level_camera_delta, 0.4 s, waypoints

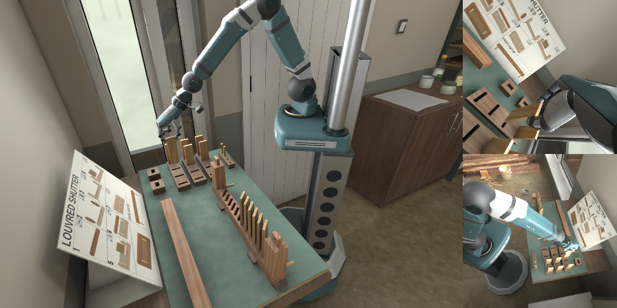R -264 448 846, -8 98 16, -89 0 -45, 19, tips 15 23 124, 15 69 125, 7 44 65. Base. Camera 649, -3 53 85, 100 5 0

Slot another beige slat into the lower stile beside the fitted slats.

R536497422501482499485t501510498i501491498m500501498 B500500500
